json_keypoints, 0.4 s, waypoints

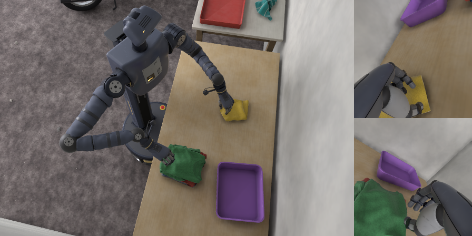R 458 -252 972, 30 7 -95, 93 22 31, 20, tips 15 29 124, 21 65 126, 4 65 125, -13 64 121, -27 66 109. L 466 235 828, 5 -1 -100, -97 24 -5, 19, tips 15 -23 124, 15 -70 125, 6 -44 74, -10 -40 66, -22 -39 60. Base. Camera 837 -553 2382, -32 32 -89, 74 67 -2
{"right": {"points": [422.2, -260.5, 1086.2, 439.5, -256.8, 965.8, 476.8, -247.9, 978.2], "thumb": [15.0, 29.4, 124.1], "index": [21.1, 64.5, 125.6], "middle": [4.0, 64.9, 125.4], "ring": [-12.8, 64.5, 121.2], "little": [-27.5, 66.5, 108.9]}, "left": {"points": [459.4, 236.9, 948.1, 446.8, 240.1, 827.2, 484.4, 230.7, 829.3], "thumb": [15.0, -23.0, 124.1], "index": [15.2, -69.9, 125.3], "middle": [6.3, -43.6, 74.5], "ring": [-10.2, -40.1, 66.4], "little": [-21.7, -39.0, 59.7]}, "base": [0.0, 0.0, 0.000]}

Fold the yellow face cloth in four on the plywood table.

{"right": {"points": [422.3, -260.5, 1086.2, 439.3, -256.9, 965.7, 477.2, -247.9, 978.2], "thumb": [14.8, 28.9, 124.2], "middle": [4.0, 64.8, 125.4], "ring": [-12.8, 64.1, 121.6], "little": [-27.4, 66.5, 108.9]}, "left": {"points": [457.6, 235.5, 921.8, 446.2, 239.6, 800.9, 482.8, 227.0, 803.2], "thumb": [15.2, -22.8, 124.1], "index": [15.4, -69.7, 125.0], "middle": [6.2, -44.1, 73.9], "ring": [-9.8, -40.2, 66.2], "little": [-21.4, -39.0, 60.0]}}
